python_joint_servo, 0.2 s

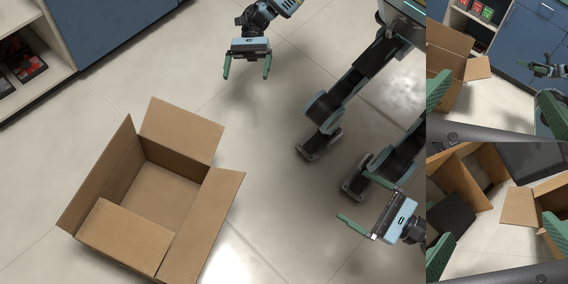R joints -7 19 17 84 -34 66 -119, 241 -356 432, 82 57 -8, 52 -79 -32, 110. L joints 19 18 -9 102 105 -67 92, 341 91 495, 18 -98 -7, -95 -19 26, 110. Torso joints 178. Camera 783 25 1332, -32 -29 -90, -72 70 3
right.servo_j([-0.128, 0.338, 0.296, 1.468, -0.595, 1.155, -2.075])
right.gripper.move(0.110)
left.servo_j([0.324, 0.320, -0.158, 1.780, 1.830, -1.170, 1.613])
left.gripper.move(0.110)
torso.move(0.178)

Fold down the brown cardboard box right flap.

right.servo_j([-0.132, 0.328, 0.314, 1.497, -0.598, 1.160, -2.069])
left.servo_j([0.323, 0.337, -0.162, 1.819, 1.837, -1.153, 1.621])
torso.move(0.155)
